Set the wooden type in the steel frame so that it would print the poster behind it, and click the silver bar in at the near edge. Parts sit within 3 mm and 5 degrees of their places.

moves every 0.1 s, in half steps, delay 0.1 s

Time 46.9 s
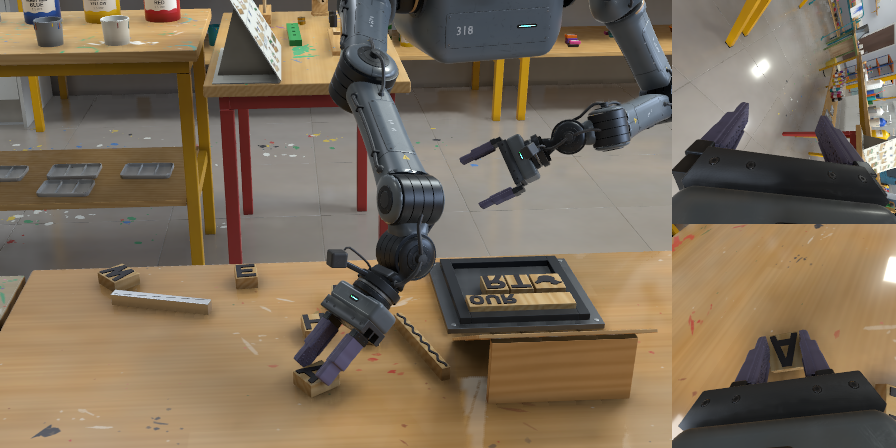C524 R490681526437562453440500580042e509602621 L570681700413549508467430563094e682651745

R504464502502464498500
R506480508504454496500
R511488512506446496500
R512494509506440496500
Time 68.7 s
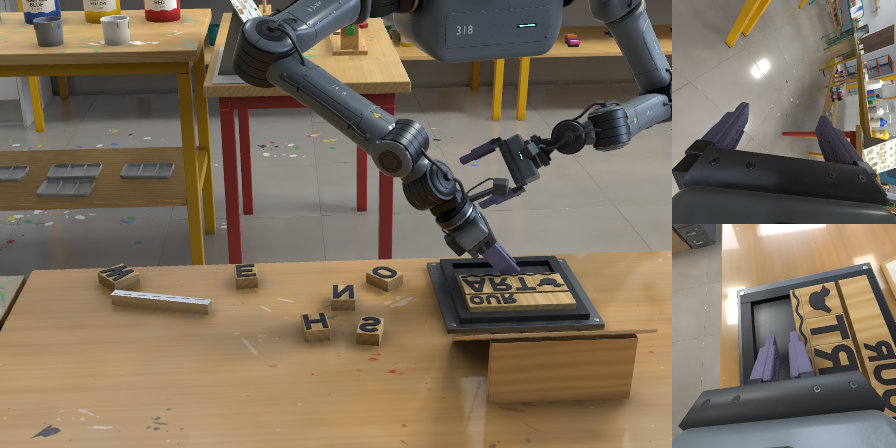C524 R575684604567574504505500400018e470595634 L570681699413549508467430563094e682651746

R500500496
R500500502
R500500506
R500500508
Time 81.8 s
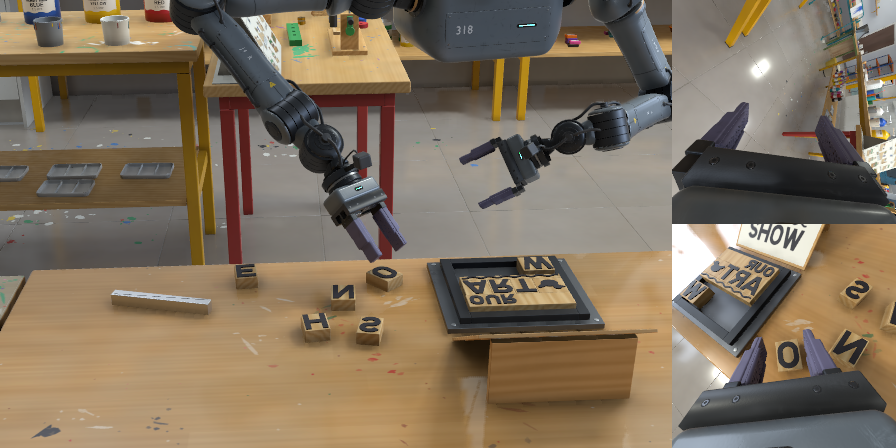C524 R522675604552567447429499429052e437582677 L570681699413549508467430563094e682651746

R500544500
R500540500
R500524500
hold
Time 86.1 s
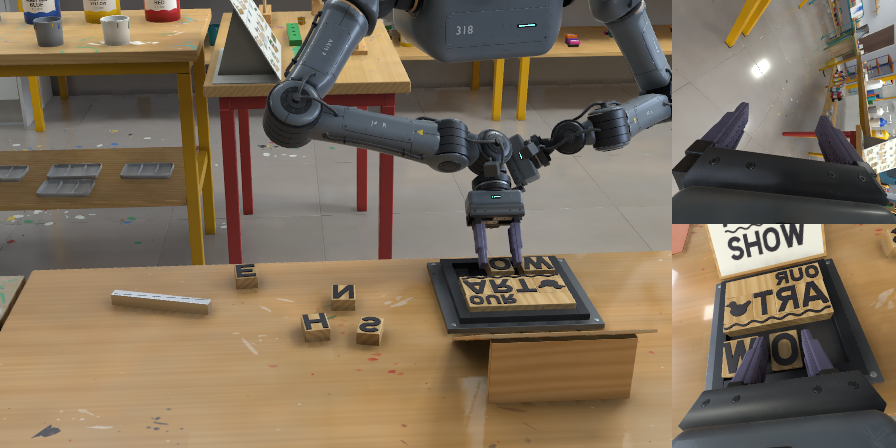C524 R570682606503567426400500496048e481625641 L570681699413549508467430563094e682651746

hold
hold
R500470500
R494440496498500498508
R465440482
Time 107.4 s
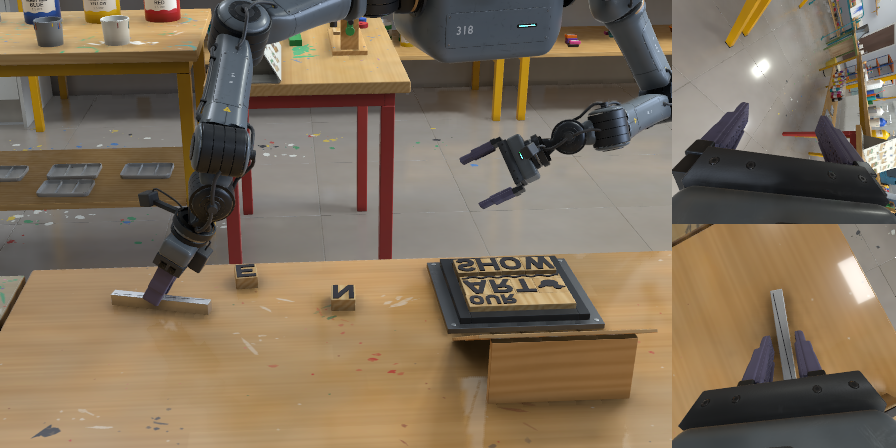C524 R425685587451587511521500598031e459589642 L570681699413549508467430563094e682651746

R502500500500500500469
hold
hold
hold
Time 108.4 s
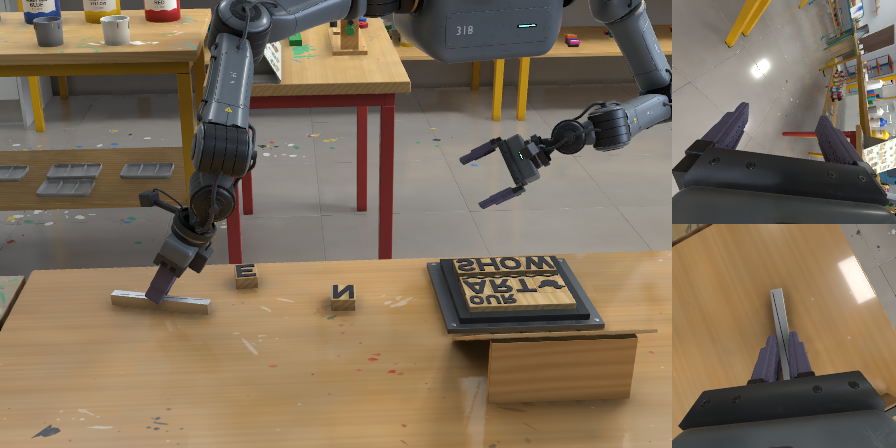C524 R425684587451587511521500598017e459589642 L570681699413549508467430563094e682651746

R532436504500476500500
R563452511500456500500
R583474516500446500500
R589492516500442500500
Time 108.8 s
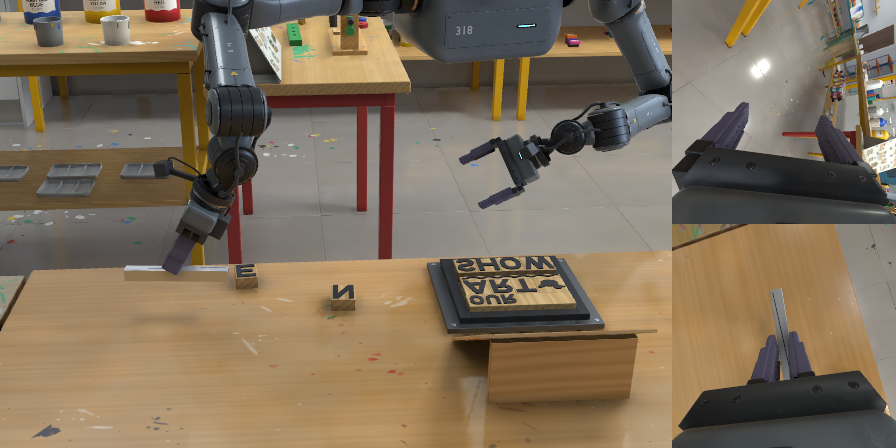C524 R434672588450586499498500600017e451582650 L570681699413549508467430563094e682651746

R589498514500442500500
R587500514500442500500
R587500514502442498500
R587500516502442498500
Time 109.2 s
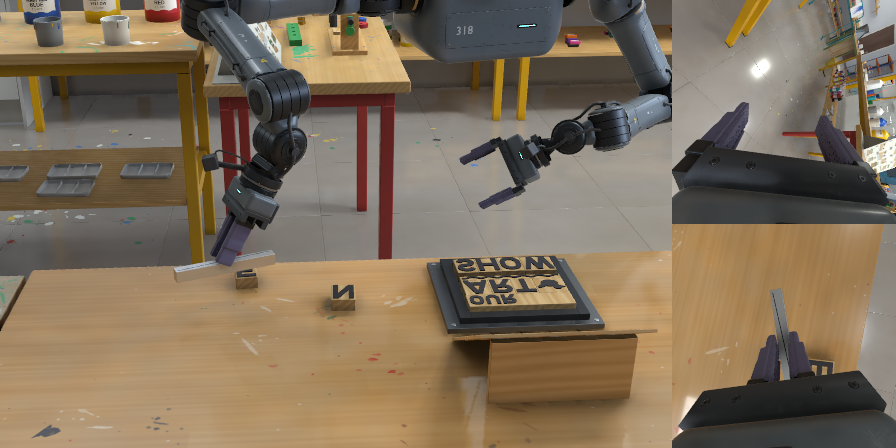C524 R454671592455586477454500589017e445582659 L570681699413549508467430563094e682651746

R589498514500442500500
R589498514500442500500
R589500516500442498500
R589500518500440498500
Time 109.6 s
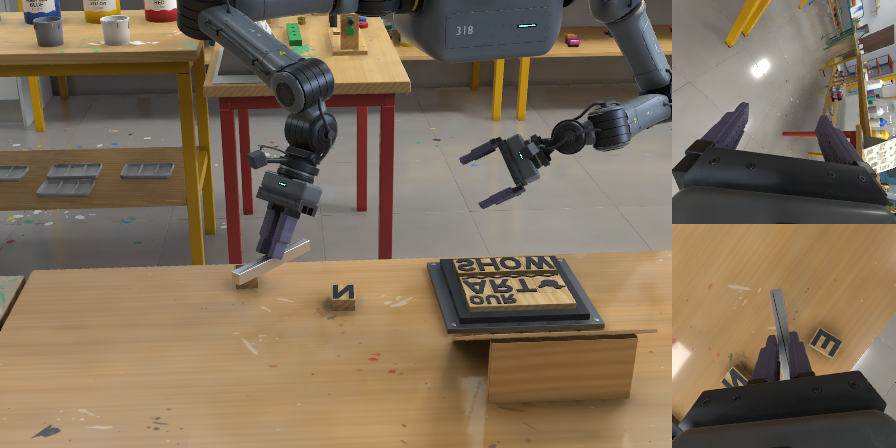C524 R474671595469586460420500560017e442582665 L570681699413549508467430563094e682651746

R591498518500440500500
R591500516500442500500
R591500516500442498500
R591498518500440498500
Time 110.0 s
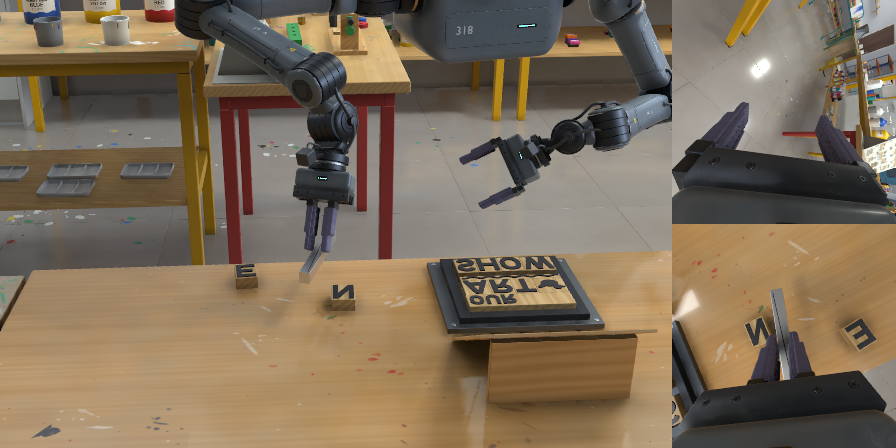C524 R494671599490586451402500519017e440583668 L570681699413549508467430563094e682651746

R589498518500440500500
R591498518502442500500
R591498518502442498500e509496478
R591498520500442498500
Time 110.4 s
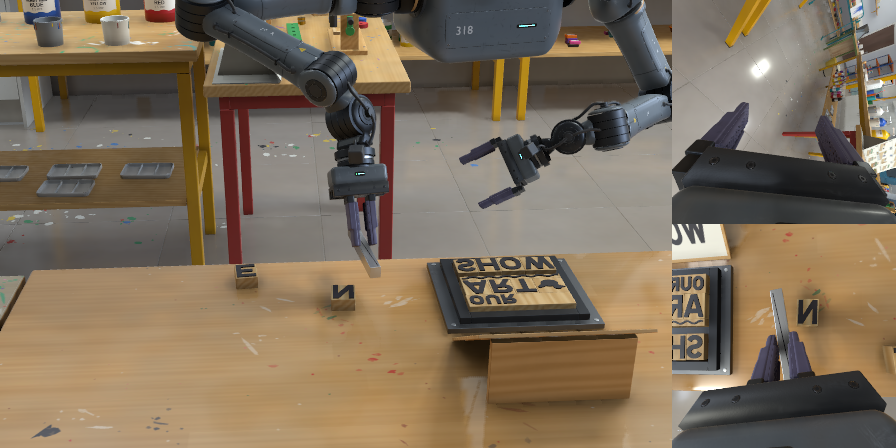C524 R514670603513587452403500474017e441583667 L570681699413549508467430563094e682651746

R589498520500442498500
R589500522500440500500
R591498520500440500500
R589498520500442500500
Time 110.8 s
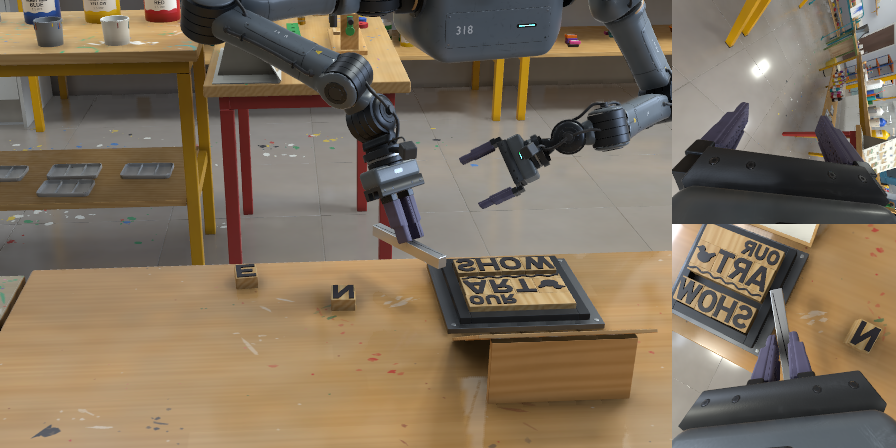C524 R534670608533587462425500434017e445583660 L570681699413549508467430563094e682651746

R587498522500442498500e542494446
R587498524502442498500
R587496522500442500500
R587498522500442500500
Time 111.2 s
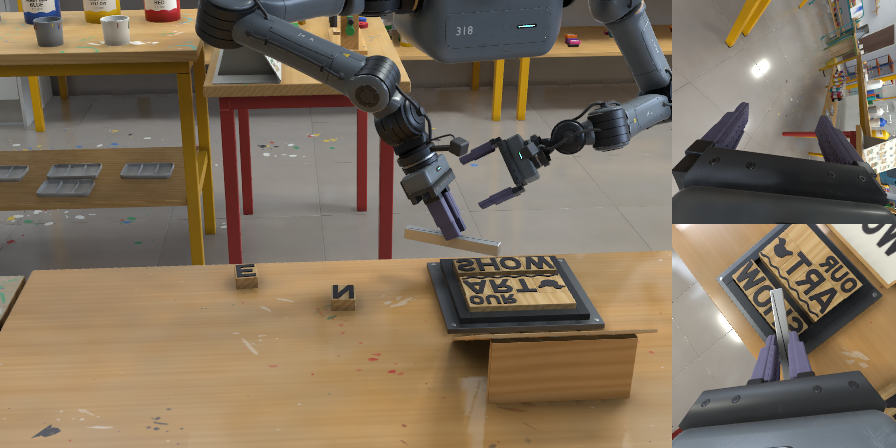C524 R554670613546587481461500408017e453582648 L570681699413549508467430563094e682651746

R583502522500444500500
R575506519500448500500
R551516514500466500500
R524526507500484500500e533508478
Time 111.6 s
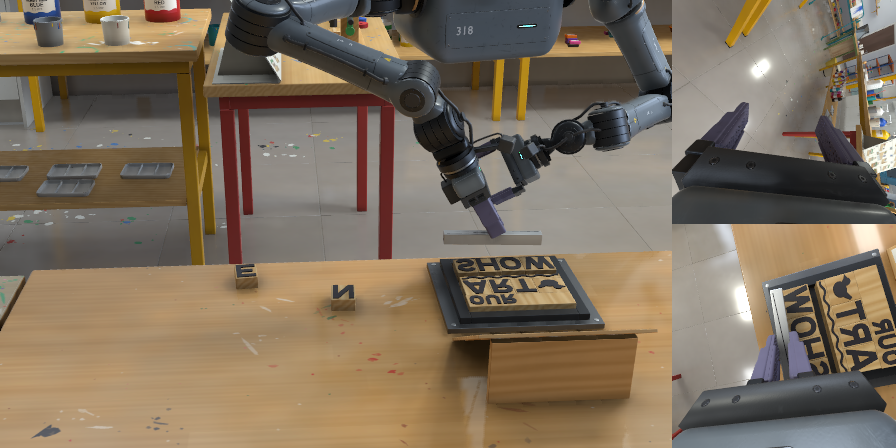C524 R572671617550587501501500400017e468582634 L570681699413549508467430564094e682651746

R508520504500494500500e514504491
Re504502498
hold
hold
R498512498500500498500
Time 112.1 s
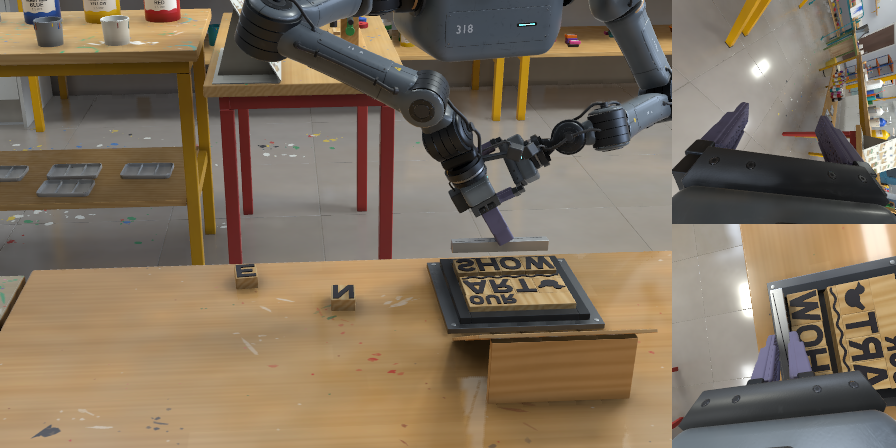C524 R574675618550587503505500400017e472584631 L570681699413549508467430563094e682651746

R498526494
R499522488
R501506480
R501500478
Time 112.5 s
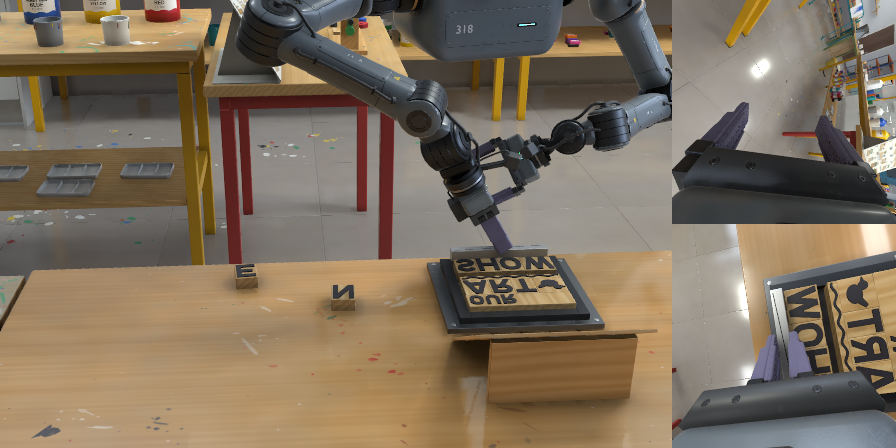C524 R573679617550586503505500400017e473586631 L570681699413549508467430563094e682651746

R501500478
R499500486
R500500496
R500502498498500504500
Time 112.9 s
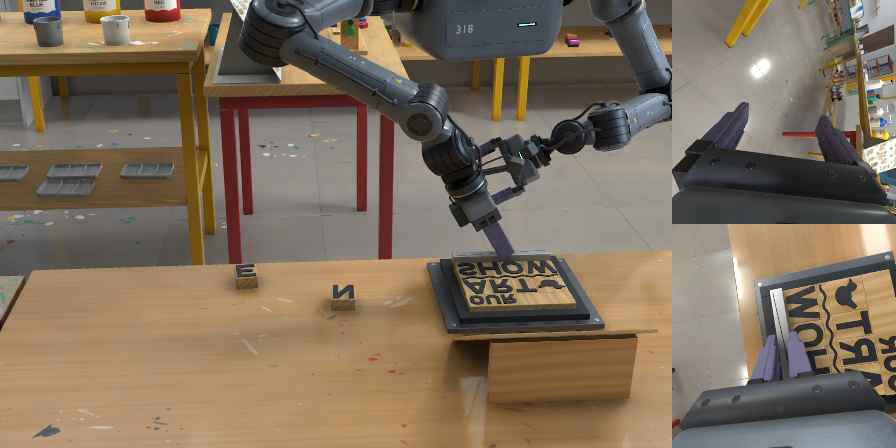C524 R574679613550586503505501400017e474586630 L570681699413549508467430563094e682651746

R502502498498500506500
R504500498
R506500498
hold
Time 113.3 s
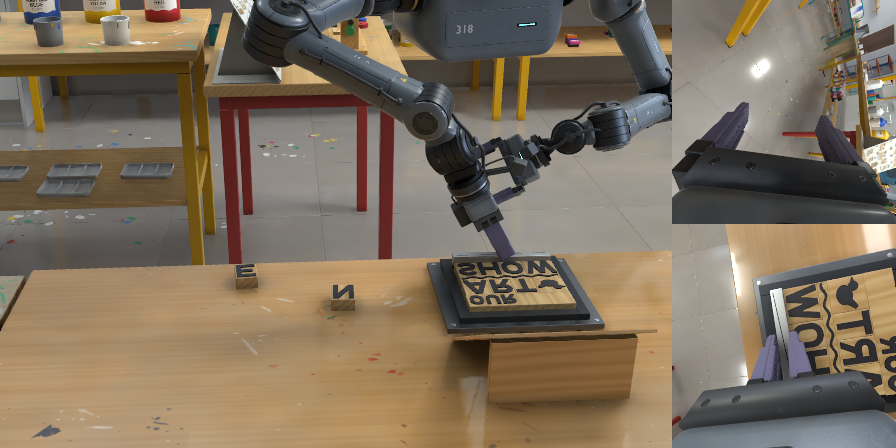C524 R574679613548588503505500400017e476585629 L570681699413549508467430563094e682651746

hold
R500500498500500496500
R500502498500500494500
R500502498
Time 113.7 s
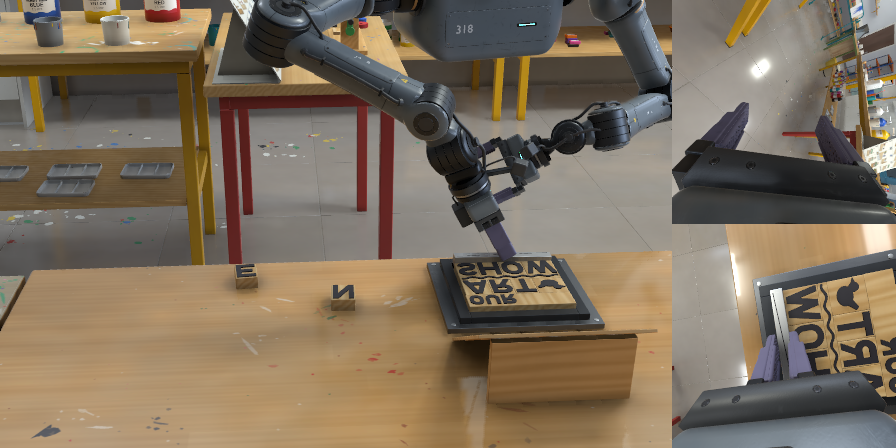C524 R574680613549587503505500400017e476586630 L570681699413549508467430563094e682651746

R498502498
hold
hold
hold
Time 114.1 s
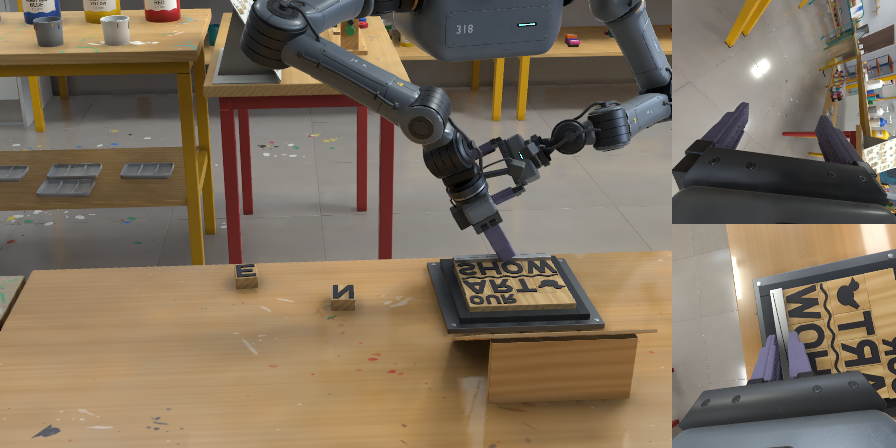C524 R574680613550586503505500400017e475586630 L570681699413549508467430563094e682651746

R500500498500500500510
R500500498500500500505
hold
hold
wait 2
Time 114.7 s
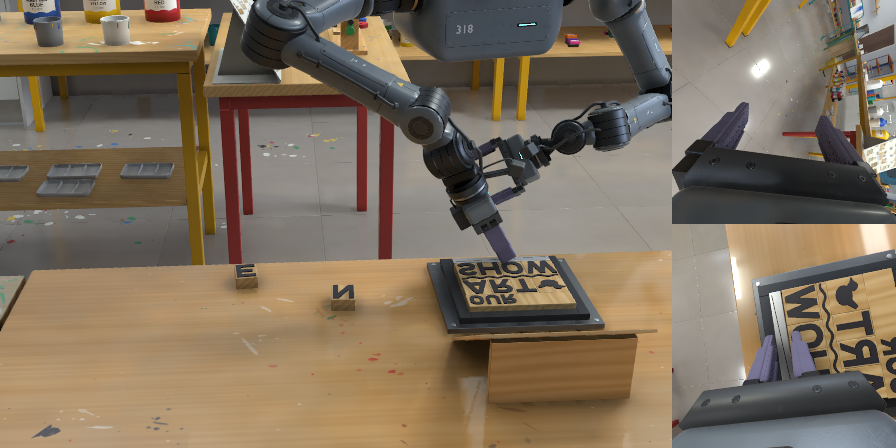C524 R574680612550586503505500400022e475586630 L570681699413549508467430564094e682651746

hold
hold
R499492512
R499488522
R499498524
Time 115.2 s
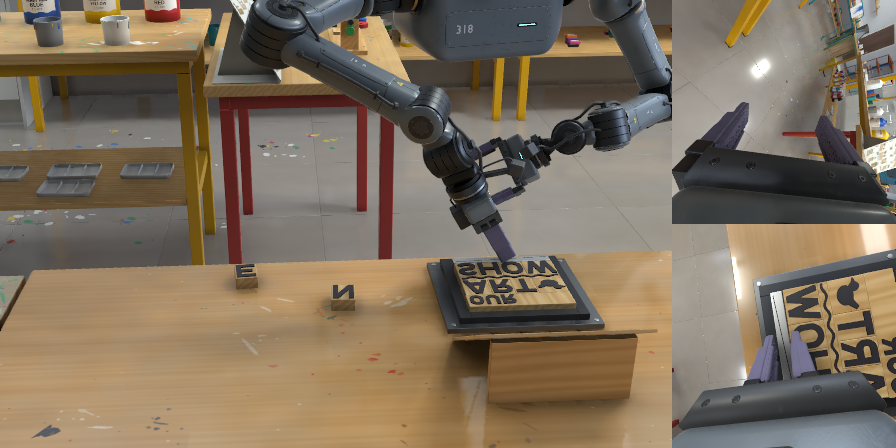C524 R574679614550586503505500400022e474586630 L570681699413549508467430564094e682651746

R501510522e498498500
R501514514
R500514502
R500514500
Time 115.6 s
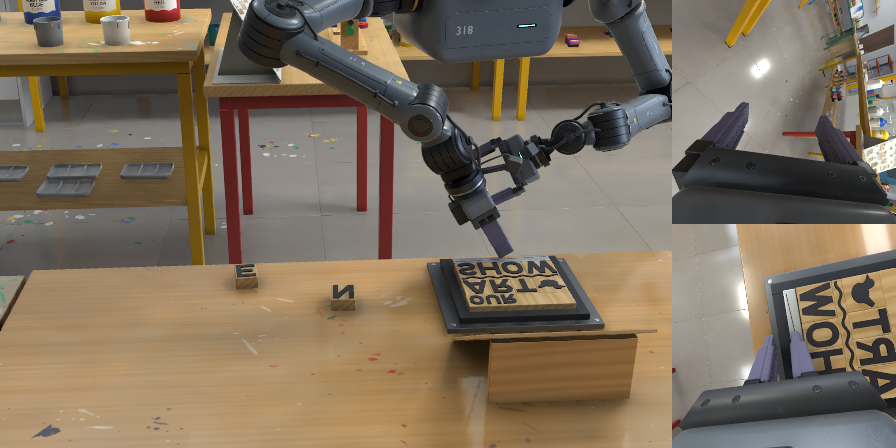C524 R574680618550586503505500400022e474586631 L570681699413549508467430563094e682651746

R498518500
R498524500
R498528502
hold
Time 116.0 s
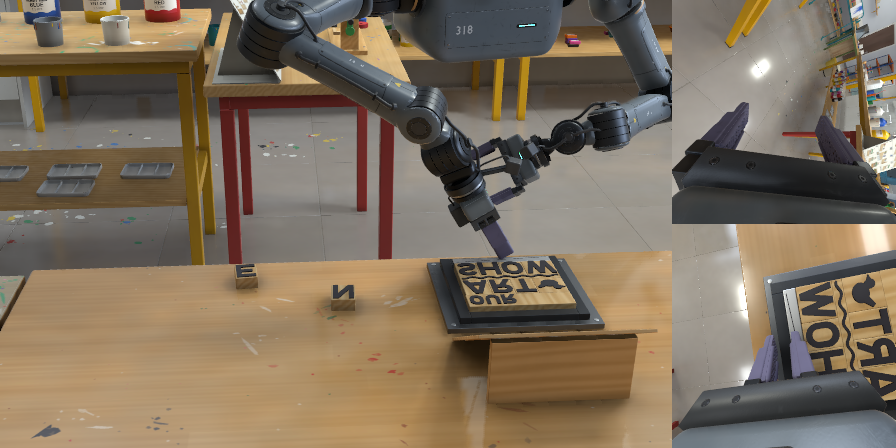C524 R574681618551586503506500400021e474587631 L570681699413549508467430564094e682651746

R500528502
hold
hold
R500508502
R498486502
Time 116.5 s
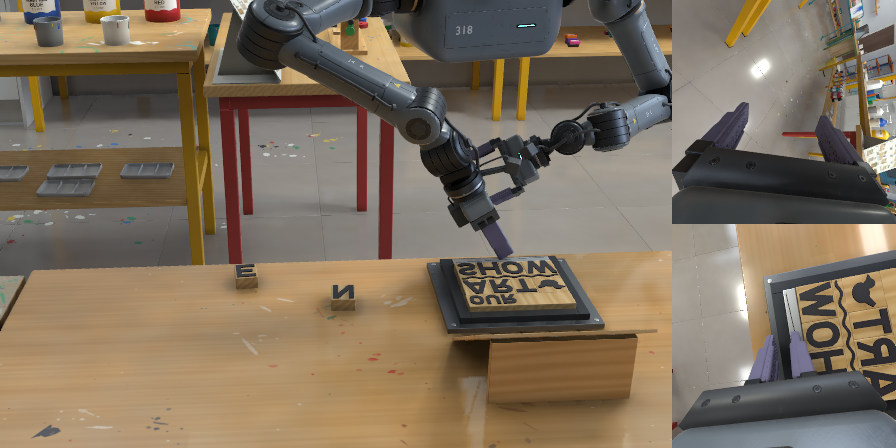C524 R574681618551586502506499400022e473587631 L569681699413549508467430563094e682651746

R490452504
R476422507500500500540
R461418514500500500540
R449426522502500500540
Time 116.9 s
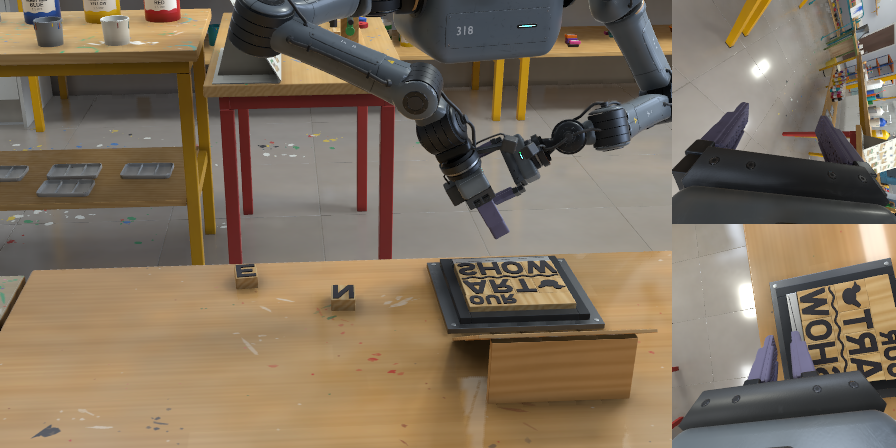C524 R570669619550586502505500400022e469582633 L570681699413549508467430564094e682651746

R443434527502500500540
R445440527500500500540
R459454520500500500540
R473470511500500502532
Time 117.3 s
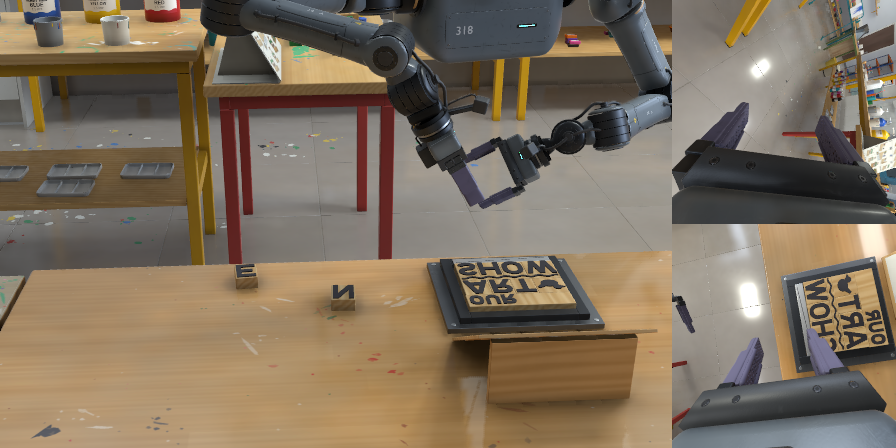C524 R558655625551586502505500400062e456577645 L570681699413549508467430563094e682651746

R488484505
hold
R500500500
hold
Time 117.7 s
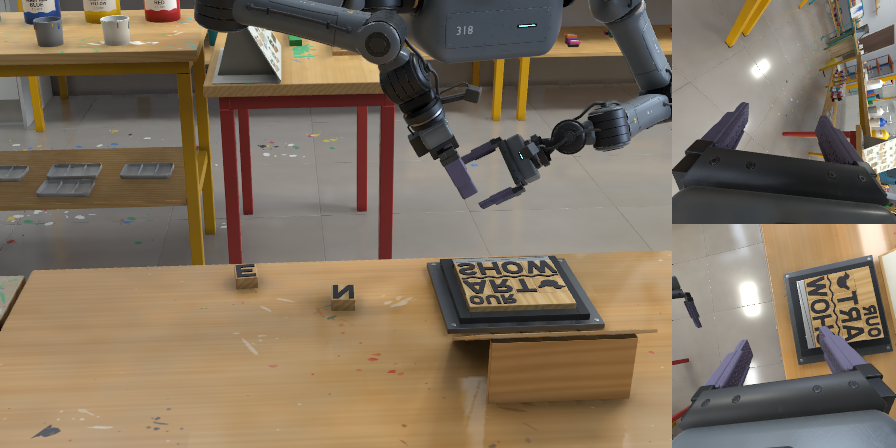C524 R556652626550587502505500400094e453576649 L570681699413549508467430563094e682651746

hold
hold
hold
hold
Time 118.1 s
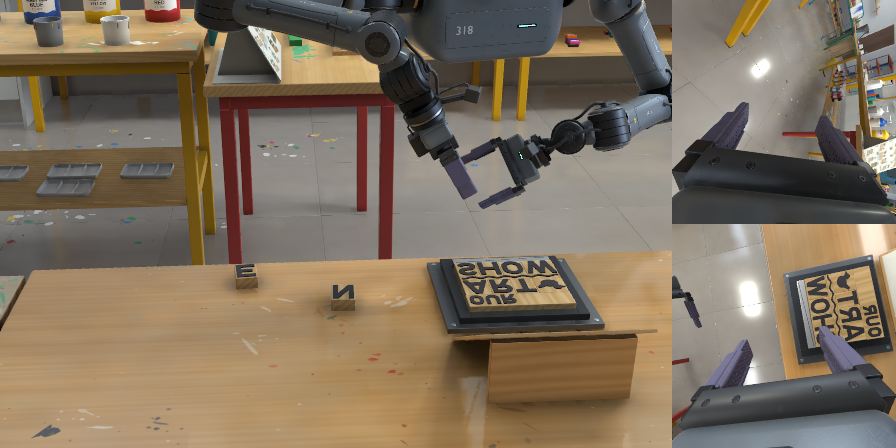C524 R556652626550587502505500400094e453576649 L570681699413549508467430563094e682651746

hold
hold
hold
hold
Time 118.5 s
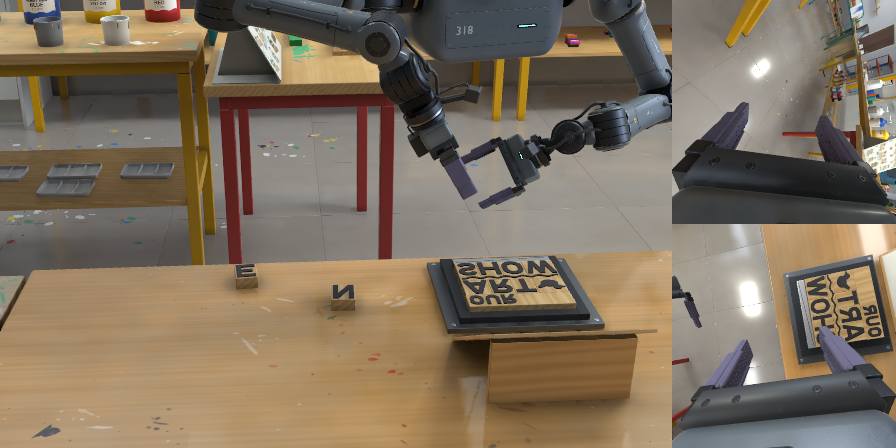C524 R556652626550587502505500400094e453576649 L570681699413549508467430563094e682651746

done
